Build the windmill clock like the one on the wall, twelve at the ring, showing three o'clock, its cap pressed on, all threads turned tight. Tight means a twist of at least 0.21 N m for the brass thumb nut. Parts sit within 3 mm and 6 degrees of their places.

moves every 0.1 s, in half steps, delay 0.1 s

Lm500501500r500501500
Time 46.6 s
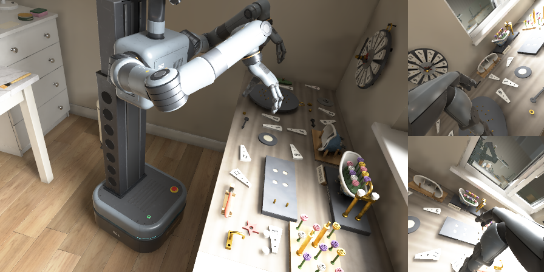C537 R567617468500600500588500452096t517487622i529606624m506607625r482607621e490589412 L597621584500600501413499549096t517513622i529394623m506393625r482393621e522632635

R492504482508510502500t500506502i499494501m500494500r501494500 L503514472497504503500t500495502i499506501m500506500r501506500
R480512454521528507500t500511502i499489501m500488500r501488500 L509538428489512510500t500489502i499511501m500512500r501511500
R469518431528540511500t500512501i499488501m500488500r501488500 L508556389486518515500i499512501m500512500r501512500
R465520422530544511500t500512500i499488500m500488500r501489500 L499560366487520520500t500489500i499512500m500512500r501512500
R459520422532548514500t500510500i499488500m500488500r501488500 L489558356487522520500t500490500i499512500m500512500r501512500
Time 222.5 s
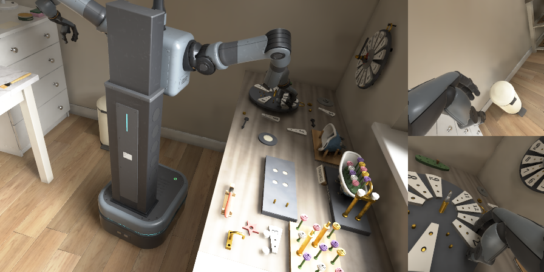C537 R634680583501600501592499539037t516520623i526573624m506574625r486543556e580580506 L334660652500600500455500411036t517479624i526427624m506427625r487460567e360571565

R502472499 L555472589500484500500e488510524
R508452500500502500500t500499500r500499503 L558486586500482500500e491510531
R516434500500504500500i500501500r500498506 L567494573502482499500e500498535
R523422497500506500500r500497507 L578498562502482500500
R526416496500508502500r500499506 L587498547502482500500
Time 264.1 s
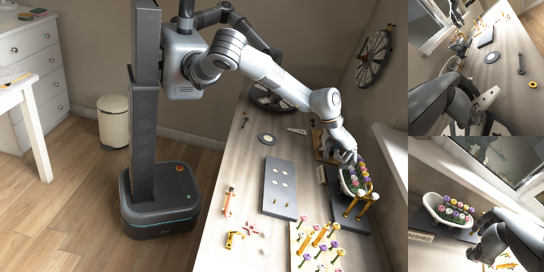C537 R634645432500600500584500446038t516519623i526574624m506574625r487540567e527568440 L613672576500600501456499590030t517478623i525433624m506431624r486457556e539591648

L491500529500448500500e478432487
L489500528498452500500e474478512
L489500530498452501500e469530544
L490502535500446502500
L489500547500426500500
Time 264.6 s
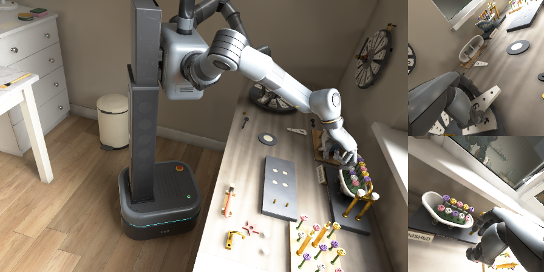C537 R634645432500600500584500446038t516519623i526574624m506574625r487540567e527568440 L610672584499600500419499558030t517478623i525433624m506431624r486457556e532582652

L485500554500408498500
L482498559500402498500e486522517
L481498561500398500500e502506500
L483500562500398500500e514502491
L484502560500400500500e522500485
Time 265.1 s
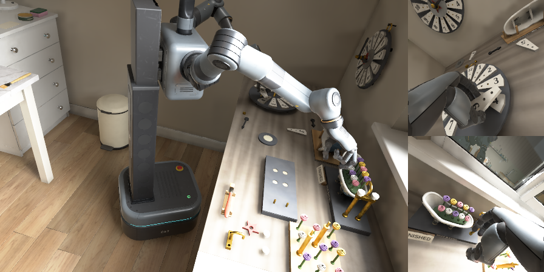C537 R634645432500600500584500446038t516519623i526574624m506574625r487540567e527568440 L606672599500600500402500479030t517478623i525433624m506431624r486457556e526589659

L482504557500402500500e527502482
L483506554501410502500e527502482
L486512540501432502500
L492516525501456502500
L495516513500476502500t502477494i499510497m500511496
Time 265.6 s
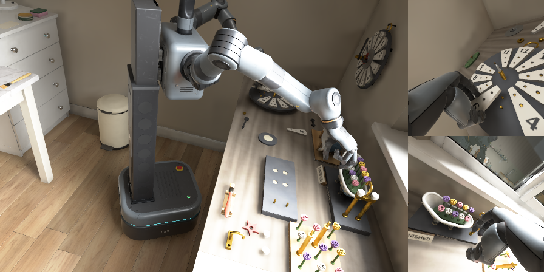C537 R634645432500600500584500446038t516519623i526574624m506574625r487540567e527568440 L602673614501600500449500414030t517478623i525433624m506431624r486457556e532591655

L497512503t502481496i499508498m500509497
hold
L500502500502500500500
hold
hold
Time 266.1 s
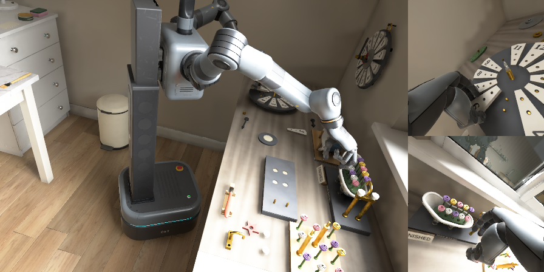C537 R634645432500600500584500446038t516519623i526574624m506574625r487540567e527568440 L601676615500600500459500409031t517479624i525433624m506431624r486457556e534592654

hold
L503502503500496500500
L507506504500492500500
L507512504501490502500
L507516504501490502500
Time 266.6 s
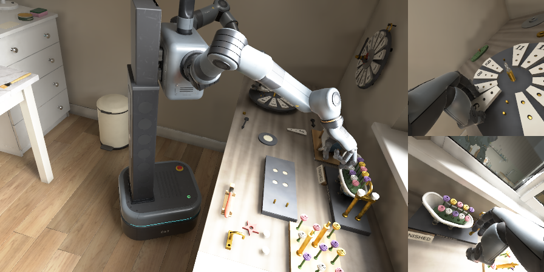C537 R634645432500600500584500446038t516519623i526574624m506574625r487540567e527568440 L602677616500600500462500407031t517479624i525433624m506431624r486457556e535593653

L506516501500492500500
L502514500
L500510500500500500500
L500508500t502479495i499509498
Lt503477494i499510497m500511496
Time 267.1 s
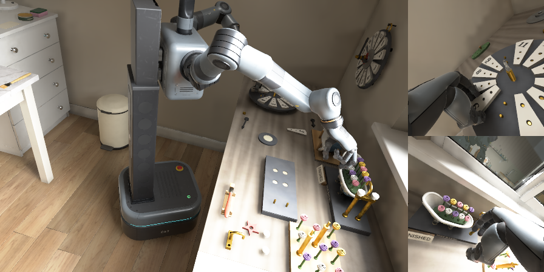C537 R634645432500600500584500446038t516519623i526574624m506574625r487540567e527568440 L603680616499600501467501406031t516479624i525433624m506431624r486457556e537595652

Lt503474493i499511497m500512496
Lt502481496i499508498m500509497
Lt503480495i499509498m500510497
R500500502t500497500i500503500m500503500 Lt502486497i500506499m500507498
R501500513500492500500t500492500i501509500m500509500 Lt500495499i500502499m500502499
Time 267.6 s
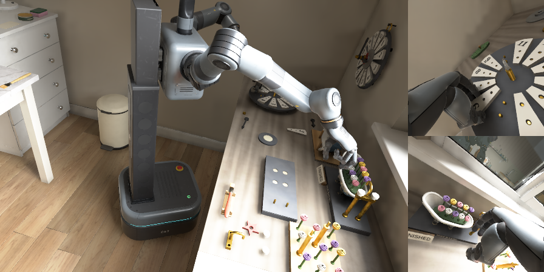C537 R634645432500600500584500446039t516519623i526574624m506575625r487540567e527568440 L603681616499600501466500406031t516479623i525433625m506431625r486457556e537596652

R506500528500482500500m500508500 Lt500501500i500500499m500499500
R511502558500464500500 Lt500501500i500499500m500499500
R517506586500448500500 L500498500t500501500i500498500m500498500
R519508603500438500500 Lt500502500i500498500m500498500
R519510609500432502500 L500498500t500504500i500496500m500496500
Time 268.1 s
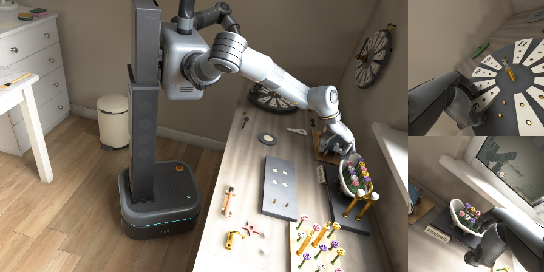C537 R637646447500600500597500475054t516512623i527582624m506583625r487540567e528569438 L603681616499600501466500406035t516481624i526430624m506428625r486457556e537595652

R521514612501430502500 L500496500t500503500i500496500r500500501
R521518612502430500500 L500490500t500501500i500496500r500501504
R521524612502430500500 L507472497500504500500t500499500r500502504
R521526612500430500500 L517452496500510500500r500502506e495472497
R521528612500430500500 L531432491500520500500t501499500r500501505e493464494
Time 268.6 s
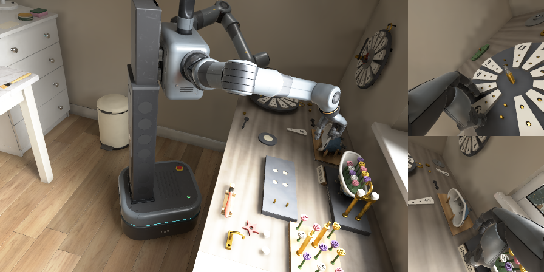C537 R643651481500600500589500546054t516512623i527582624m506583625r487540567e542588432 L605675616499600501463500407042t516483624i526425624m506425625r487459561e536592652

R521532610500430500500 L542420485500528500500t501499500r500501505e494464492
R521536612500430500500 L549414483500530500500
R520538614502430500500 L553412484498532500500t500499500i500499500r500500502
R518544613502432500500 L553414484498532500500
R518548613500432500500 L551414483500532500500
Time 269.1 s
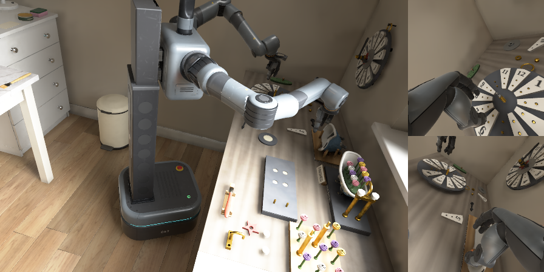C537 R649661511499600500542500591054t516512623i527582624m506583625r487540567e566615441 L618652611499600500439500421041t517482624i526425624m506425625r487460566e535584650

R518548607500434500500e580556595 L551412483500532498500e502472484
R516544598500440500500e569538599 L551412483499532498500e502472482
R510530570500456498500 L549418485498530500500e504478482
R504516542500474498500 L544424486500528500500
R503506515500490498500 L529446488500520498500
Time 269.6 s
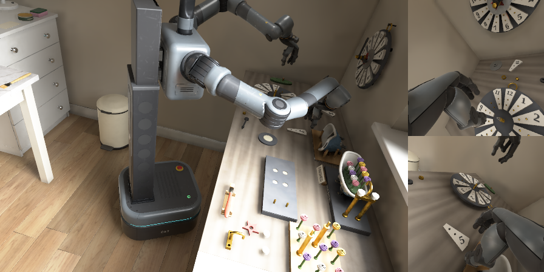C537 R653670534500600500496500600054t516512623i527582624m506583625r487540567e582625463 L632629607499600500419499442041t517482624i526424624m506425625r487460566e536578645

L516470492500512498500
L507486497
hold
hold
hold
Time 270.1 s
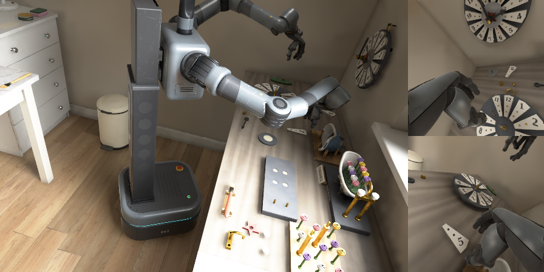C537 R653670534500600500495500600054t516512623i527582624m506583625r487540567e582625463 L635625606500600500416500446041t517482624i526424624m506425625r487460566e537577644

R495510505
R491522510
R486538517
R483548521
R486552515 L500500500
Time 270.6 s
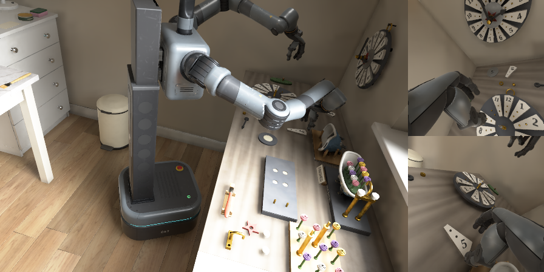C537 R651677537500600500495500600054t516512623i527582624m506583625r487540567e582627463 L635625606500600500416500446041t517482624i526424624m506425625r487460566e537577644

R492548506
R498540501
R498532500
R498522500
R500512500
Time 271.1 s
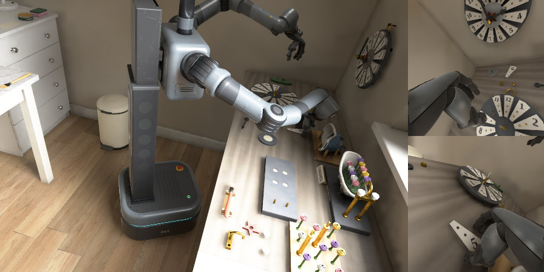C537 R650687538500600501495500600054t516512623i527582624m506582624r487540567e581633464 L635625606500600500416500446041t517482624i526424624m506425625r487460566e537577644

hold
hold
hold
R500504498t501507500i499495500m500496500
R500498498
R500496498m500495500
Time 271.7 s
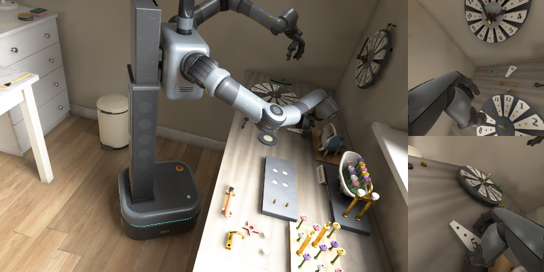C537 R650687538500600501495499600053t516512623i527582624m506582624r487540567e581633465 L634625606500600500416500446041t517482624i526424624m506425625r487460566e537577644

Rt500504500i500495500m500495500
Rt500503500i500496500m500496500
Rt500503500i500496500m500496500
R500504500t500503500i500496500m500496500
R500508500t500504500i500496500m500496500
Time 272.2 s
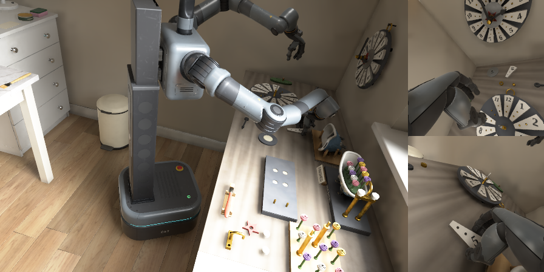C537 R650687538500600500495500600038t517520623i526574624m506574624r487540567e581633464 L635625606500600500416500446041t517482624i526424624m506425625r487460566e537577644

R498508500t500499500i500496500m500501500
R498508500i500496500
Rt500501500i500501500m500499500
Rt501512498i500497499m500494499r500500499
R500506498t502522495i499493498m500489497r500500497
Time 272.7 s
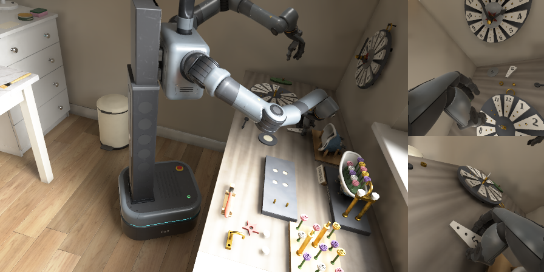C537 R650687538500600500495500600036t517519624i526570624m506573624r487540567e581633465 L634625606500600500416500446041t517482624i526424624m506425625r487460566e537577644

Rt502528492i499489497m500488496
Rt502526493r500500497
Ri499488497m500487496r500500497
Rr500500497
Rr500500497
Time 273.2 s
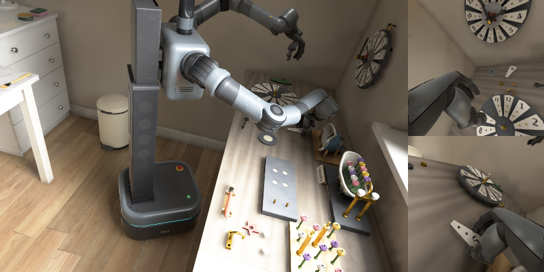C537 R650687538500600500495500600032t517522623i526569624m506572624r487540562e581633465 L634625606500600500416500446041t517482624i526424624m506425625r487460566e537577644

R500504500
R500500500r500501497
R498490501500504500500
R490466514500520500500t502522494i499490498m500489497r500501498
R479444528500536500500t502517496i499493499m500491498r500501498e490472465
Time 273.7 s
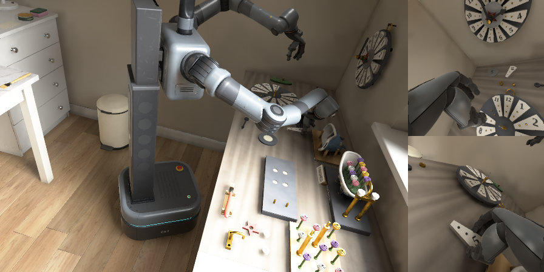C537 R649686539500600500498500600032t517522623i526569624m506572624r487541558e581633464 L635625606500600500416500446041t517482624i526424624m506425625r487460566e537577644

R468440542500552500500t502519495i499492498m500490497r500501499
R461448552500566498500t502521495i499490498m500489497r500501499
R455462559500574498500t502524494i499489498m500487496
R452472563502576500500t503525493i499488497r500501500
R452482565502580500500
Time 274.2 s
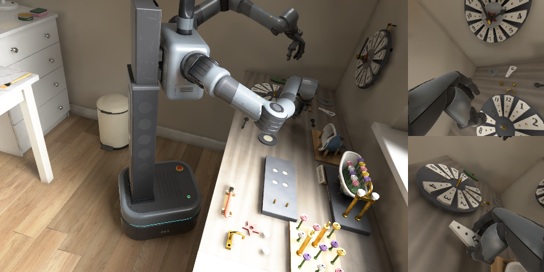C537 R639673551500600499552501585032t517523623i526570625m506572625r486542556e578627456 L635625606500600500416500446041t517482624i526424624m506425625r487460566e537577644

R449490570500586500500
R445496577500596498500
R439498584500606498500
R437498586500610498500
R439498584499606498500
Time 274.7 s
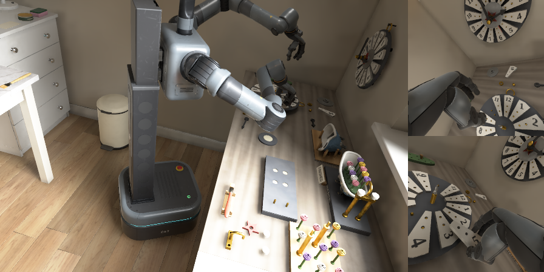C537 R624671572499600501599501514032t517522623i526569624m506572625r486543556e584637474 L635625606500600500416500446041t517482624i526424624m506425625r487460566e537577644

R446498573498588500500e508498650
R453500559498570500500e521424610
R461498550500566500500e525378594
R458498558500580500500e503368620
R449500570500592500500e469390639
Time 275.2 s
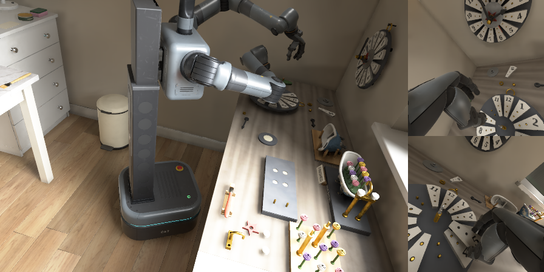C537 R611671589500600500581500441032t517522623i526569624m506572625r486543556e589627510 L635625606500600500416500446041t517482624i526424624m506425625r487460566e537577644

R452504565500578500500e455438623
R463514545502556500500e459476585
R481516520502530500500e475494544
R495508505502510500500e490490514
R500506500t502523494i499490497m500488496
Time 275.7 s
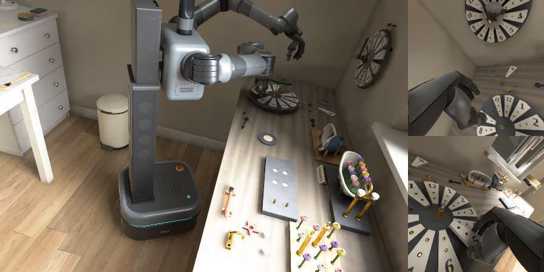C537 R602674602501600500539500408032t517522623i526569624m506572625r486543556e580611537 L635625606500600500416500446041t517482624i526424624m506425625r487460566e537577644

Rt502517496i499492498m500491497
hold
hold
hold
R498504500500506500500
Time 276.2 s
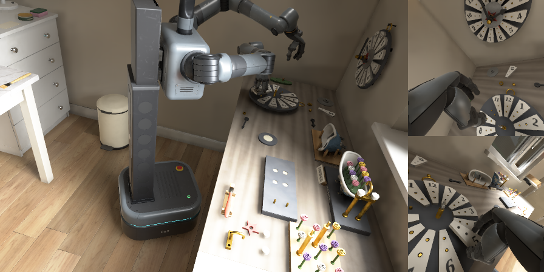C537 R602674602500600500539500408032t517522623i526569624m506572624r486543556e580611537 L635625606500600500416500446041t517482624i526424624m506425625r487460566e537577644

R498510501498510500500e491498512
R498516501498512500500e489494514
R500518502498510500500e489498514
R498518500500506500500e494500509
R500514500e496496507
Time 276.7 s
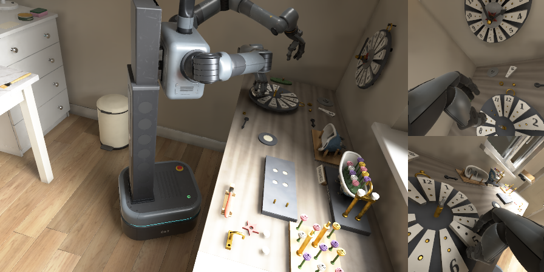C537 R601678602500600499531499405032t517522623i526569624m506572624r486543556e578610540 L634625606500600500416500446041t517482624i526424624m506425625r487460566e537577644

R500510500e497490505
R500506500e497492503
R500502500
hold
hold
Rt501509498i500496499m500495498
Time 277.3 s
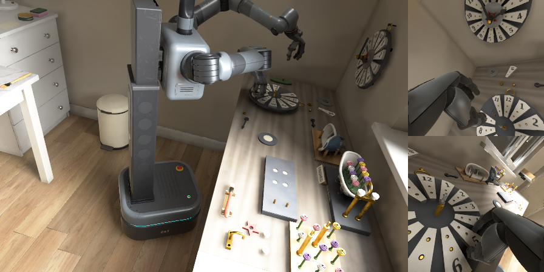C537 R602680602500600499531499405032t517522623i526569624m506572624r486543556e577609542 L635625606500600500416500446041t517482624i526424624m506425625r487460566e537577644

Rt501500500i500499500m500499500e495492505
Rt500499500i500501500m500501500
Rt500499500i500502500m500502500
Rt500499500i500503500m500503500
hold
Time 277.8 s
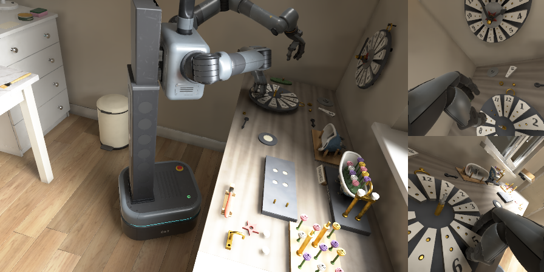C537 R602680602500600499531499405037t518519624i526572624m506574625r486543556e577609542 L635625606500600500416500446041t517482624i526424624m506425625r487460566e537577644

Re495492505
Ri500501500m500499500r500498504e496486507
Rt499500500i500501500m500499500r500497506
R500498500i500501500r500498507e495484505
R498496500r500499506e495482503
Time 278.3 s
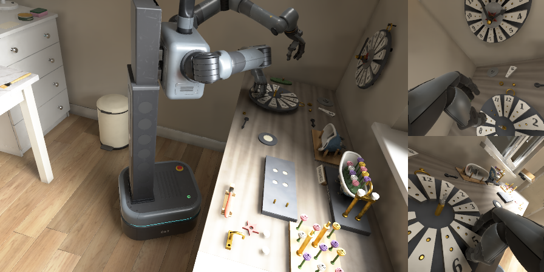C537 R601680602500600499531499405039t517519624i526574624m506574625r487540562e576606543 L635625606500600500416500446041t517482624i526424624m506425625r487460566e537577644

R500492500e497486503
R504480493500496500500e500468498
R507462477500490500500r500500501e508442483
R517444453500482500500e525428446
R528432424500470500500e542428407
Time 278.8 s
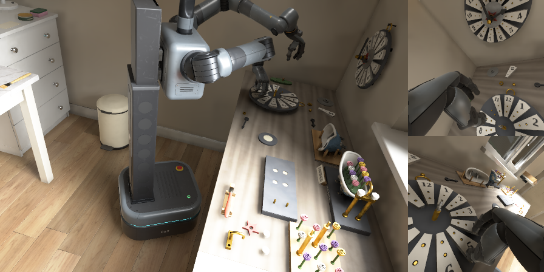C537 R603674599501600499536499407039t517519624i526574624m506574625r487540566e577598541 L635625606500600500416500446041t517482624i526424624m506425625r487460566e537577644

R535438405500462500500
R538456400500458502500
R536478398500458502500
R536492400500458500500
R536500398498458500500e500474379
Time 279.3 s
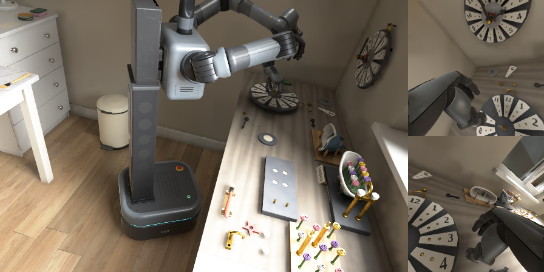C537 R612662573501600500567500426039t517519624i526574624m506574625r487540566e586582511 L635625606500600500416500446041t517482624i526424624m506425625r487460566e537577644

R535502395498458500500e490480378
R535500395498458501500e481488372
R536498398500458502500e471498372
R536500400500460500500e460506373 L495500495500504500500
R533502403500462500500e451512384 L492500484500510500500
